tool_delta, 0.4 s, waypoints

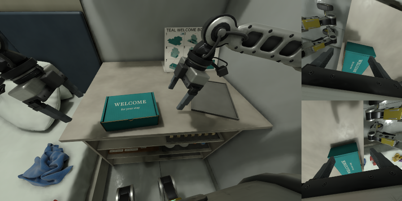R 93 255 274, -30 95 -4, 13 0 -99, 100. L -261 253 224, 31 95 4, -14 0 99, 100. Base. Head -11 46. Camera 415, 0 72 70, 100 0 0

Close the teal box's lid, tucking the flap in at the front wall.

done
